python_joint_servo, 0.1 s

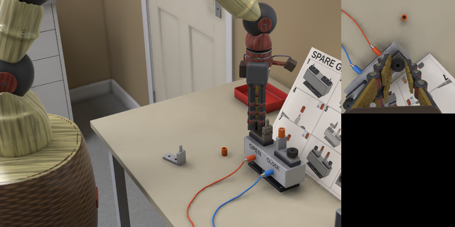R joints -5 23 28 84 0 45 -155, 643 57 131, 0 0 -100, 34 94 0, 25. Torso joints 245. Base. Camera 308 -1229 871, 7 88 -47, 99 -11 -5
arm.servo_j([-0.091, 0.393, 0.492, 1.462, 0.000, 0.790, -2.702])
arm.gripper.move(0.025)
torso.move(0.245)
base.move(0.000, 0.000, 0.000)

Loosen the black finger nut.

arm.servo_j([-0.091, 0.395, 0.492, 1.461, 0.000, 0.791, -2.475])
arm.gripper.move(0.040)
